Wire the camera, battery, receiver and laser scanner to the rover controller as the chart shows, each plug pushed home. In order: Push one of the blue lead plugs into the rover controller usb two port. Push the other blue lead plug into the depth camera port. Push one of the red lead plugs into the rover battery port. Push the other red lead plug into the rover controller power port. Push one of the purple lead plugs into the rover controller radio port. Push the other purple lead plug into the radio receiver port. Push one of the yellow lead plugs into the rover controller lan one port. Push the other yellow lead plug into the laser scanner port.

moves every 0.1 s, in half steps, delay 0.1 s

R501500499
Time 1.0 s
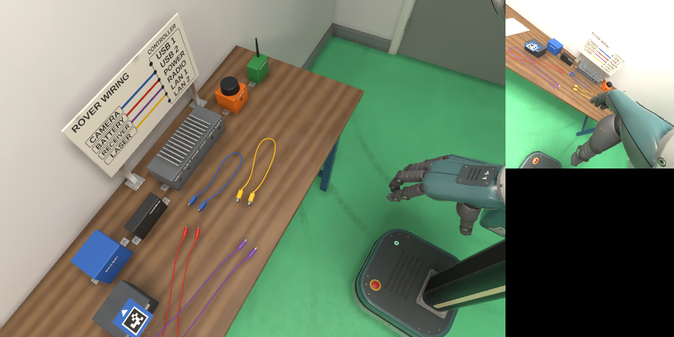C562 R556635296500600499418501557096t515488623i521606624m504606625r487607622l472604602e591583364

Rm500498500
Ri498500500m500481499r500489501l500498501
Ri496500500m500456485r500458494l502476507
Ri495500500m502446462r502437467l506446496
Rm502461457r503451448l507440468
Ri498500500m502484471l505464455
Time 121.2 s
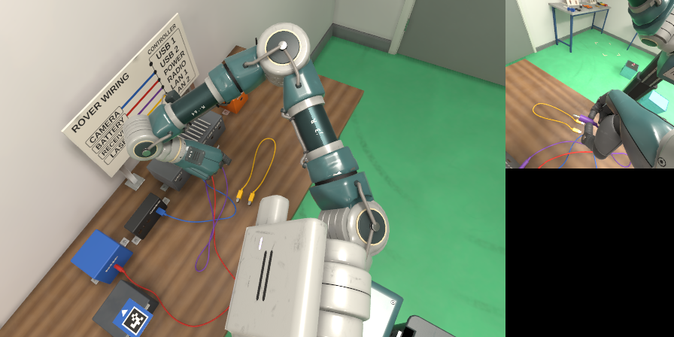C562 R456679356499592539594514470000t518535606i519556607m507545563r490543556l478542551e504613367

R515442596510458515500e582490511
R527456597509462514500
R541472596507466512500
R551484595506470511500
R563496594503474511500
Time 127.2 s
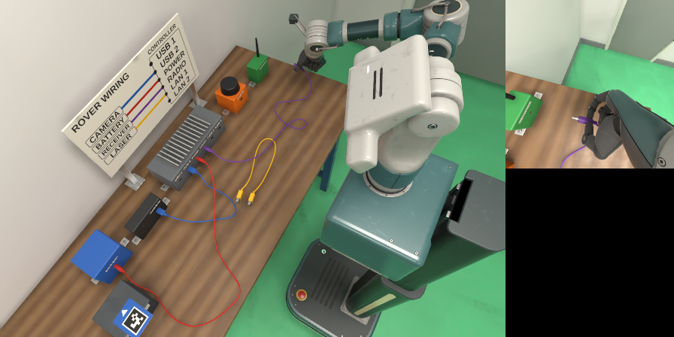C562 R516725466452587493558538572000t517535606i522555607m507545563r490543556l478542551e600649423

R455540516500488497500
R475538512500490500500
R485534508500492500500
R492520503
R497506500500498500500t503513493i502488492
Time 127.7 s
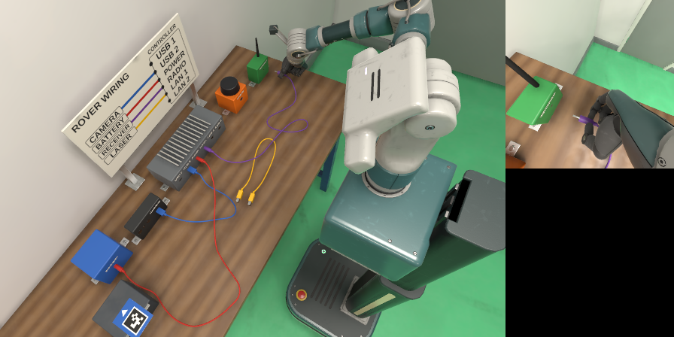C562 R505736470454588487550538578000t517535606i520555607m507545563r490543556l478542551e583648429

R500498497t502508496i501492495m500500499
Rt502506497i501494497
hold
hold
hold
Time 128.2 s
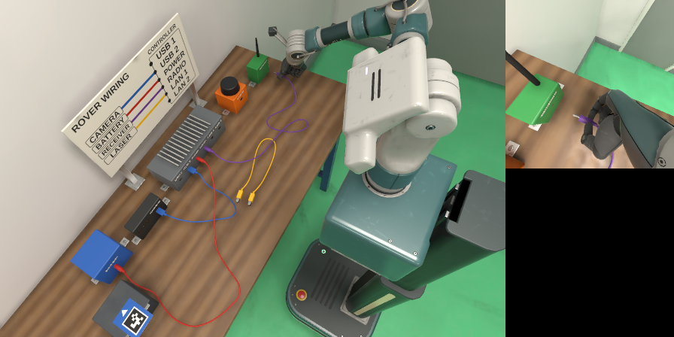C562 R504738470455588486549538578001t519534606i519556607m507545562r490543556l478542551e583648429

R500496494
hold
hold
hold
R486504509501500499500
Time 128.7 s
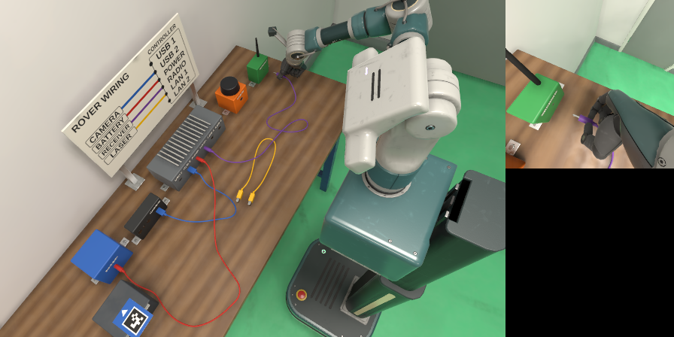C562 R504738470455588486549538578001t519534606i519556608m507545562r490543556l478542551e583648429

R471510519500500497500
R468510519
R475504515499500499500
R486500509
R490498505
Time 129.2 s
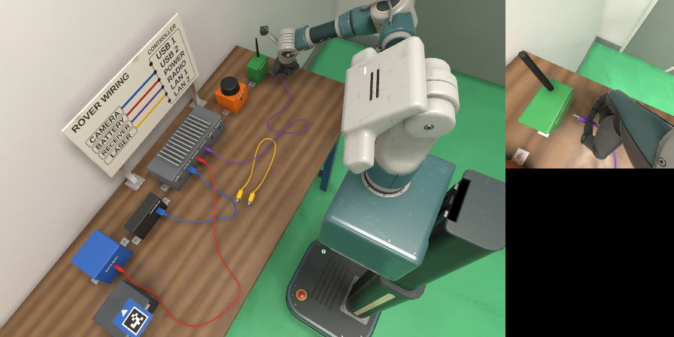C562 R498740475456589485550538578001t519534606i519556608m507545562r490543556l478542551e574648431

R492498503
R490498505
hold
hold
hold
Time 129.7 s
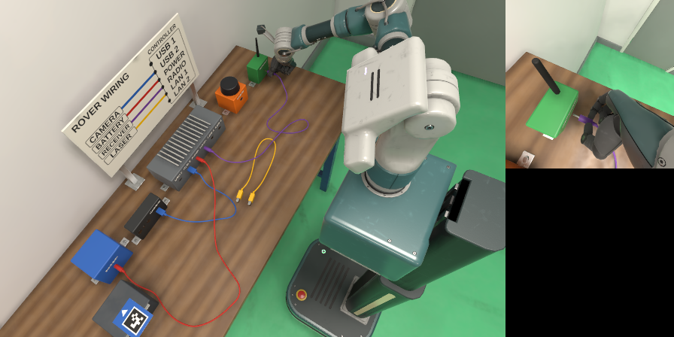C562 R496740476456589485550538578001t519534606i519556608m507545562r490543556l478542551e571648431

hold
hold
R498496496501502501500
R496494496
hold
hold
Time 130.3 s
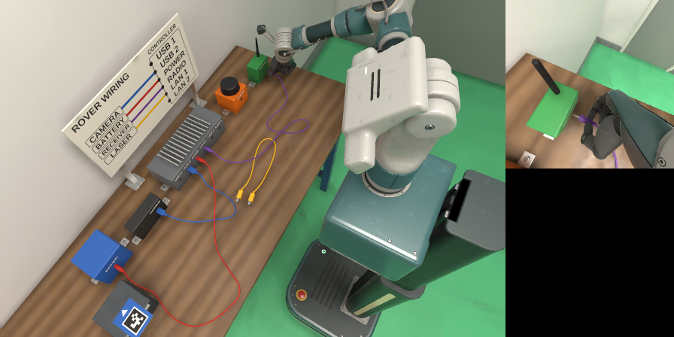C562 R495740476455588486550538578001t519534606i519556608m507545562r490543556l478542551e571648431

hold
R500498497
R499498499
R496498502
R493498502
R493498502
R493498502
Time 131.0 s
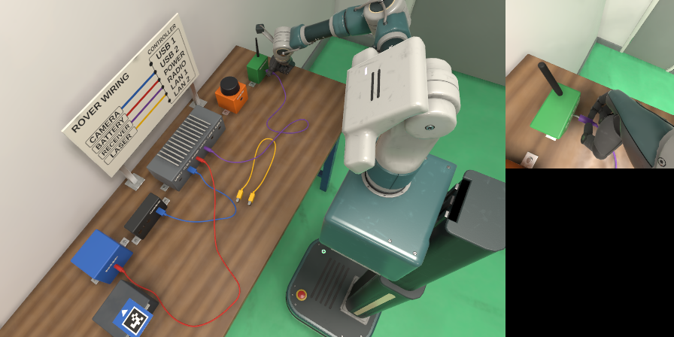C562 R494740477455588486550538578001t519534606i519556608m507545562r490543556l478542551e570648432

R494498500
Rt500507497i501493496m500500501
Rt500509496i501491495
Rt501510495i502490494
R499498499t502514493i503487492
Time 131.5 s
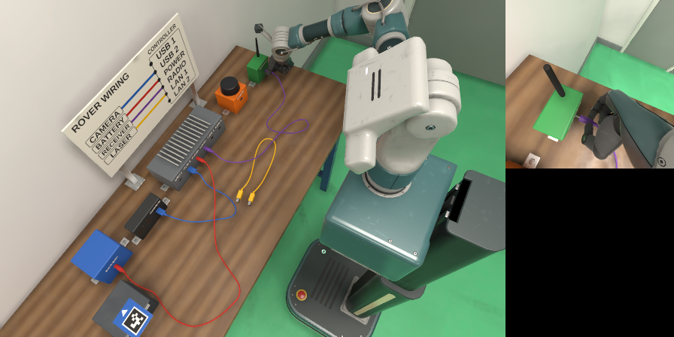C562 R493740477455588486550538578001t518535606i519556608m507545563r490543556l478542551e569649432

R494498500t503518489i503483487
R490496499t503519489i502481486
R489496500t504521488i504480486
R487496502
R487496502
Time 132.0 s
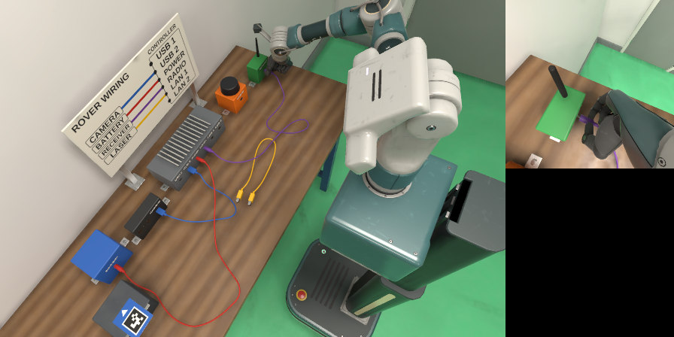C562 R492740478456589486550538578000t517535606i519556608m507545563r490543556l478542551e567649432

R486494503
hold
hold
hold
R486494503
R483494503
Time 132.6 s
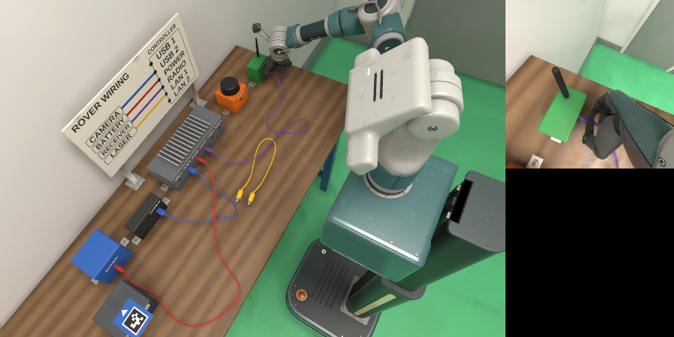C562 R492740478456589486550538578000t516536606i519556608m507545563r490543556l478542551e566649432

R483494503
hold
hold
hold
R494496497
R498496496
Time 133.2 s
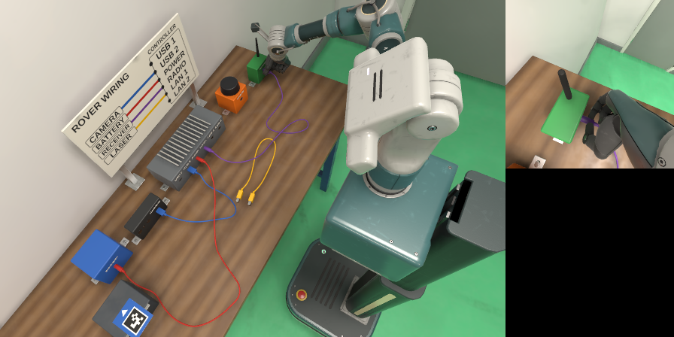C562 R491740479456589486550538578000t516536606i519556608m507545563r490543556l478542551e565649432

R503498494
R505498494
hold
Rt503515491i503484489
Rt501505498i501494497
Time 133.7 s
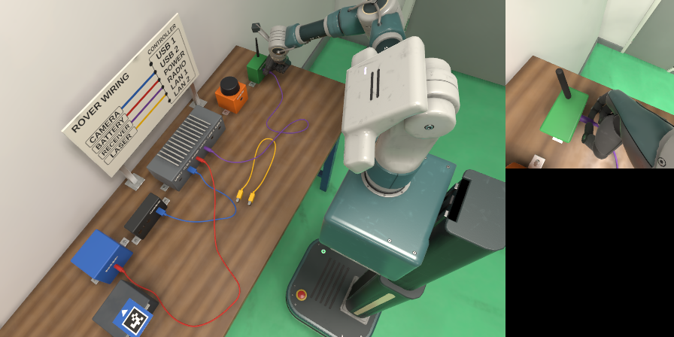C562 R491740479455588486550538578000t518536606i519556608m507545563r490543556l478542551e566649432

Rt500499500i499500500
Rt499499500i499501500
Rt499498500i500502500
Rt500497501i500502500
Rt500494499i500507499m500500502r500499501l500499501
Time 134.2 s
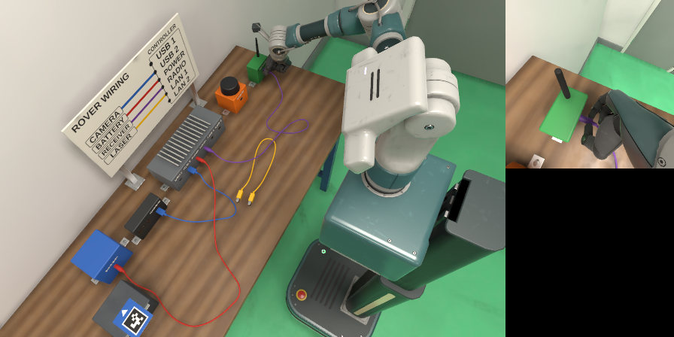C562 R491740478456588486550538578003t517533606i518558608m507545563r490543556l478542551e567649432

Rt500494500i499507499m500499505r500497503
Rt500498500m500498507r500498506l501498505
Ri499501500m500499507l501499504
Rm500500506r500500503
Rt500501500r500500502l500500502
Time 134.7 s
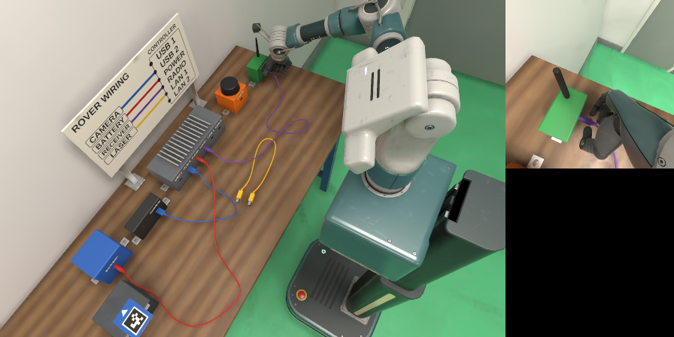C562 R492740478455588486550538578011t518528607i517565608m507543571r490540562l478539555e567649432

Rr500500502
Rr500500502l500500502
Rr500500502
R503496497r500500502l501500502
R510482498e516504501
R517466499504500498500
R521458495511500494500l500500501
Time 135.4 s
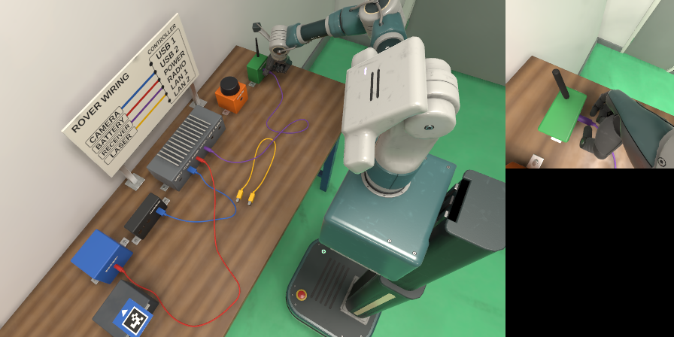C562 R492739479455588486550538578010t518529607i517565608m507543574r490540566l479539559e568649432

R518454489521500487500
R519450482530500479500
R519446480537500478500
R516454482532500481500
R512468487524500486500
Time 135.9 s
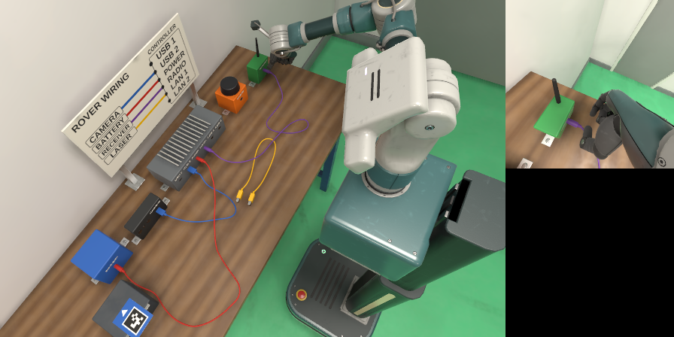C562 R498726477467594506553513584010t518529607i517565608m507543574r490540566l479539560e574645431

R504484493514500491500
hold
hold
R503498497
hold
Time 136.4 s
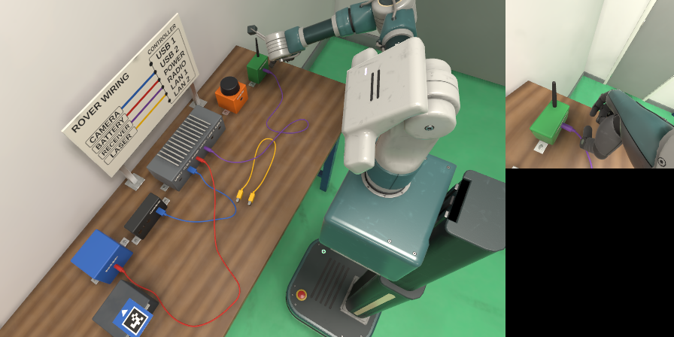C562 R499722476474595517553500585010t518529607i517565608m507543574r490540566l479539560e574645431

Rt500497504i499504506
Rt500487513i497516515
Rt501475517i498531516
Rt499467512i499533508
Rt499473503
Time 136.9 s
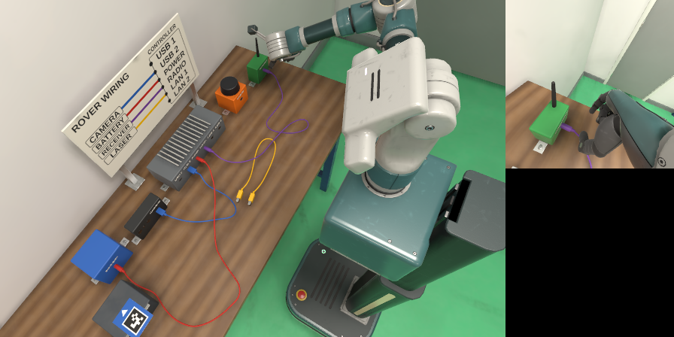C562 R499722476474595517553500585033t518515620i514584624m507544574r490540566l479539560e574645431

Rt498485498i501508498
Rt498494498
hold
Ri500501500
Rt500499500
hold
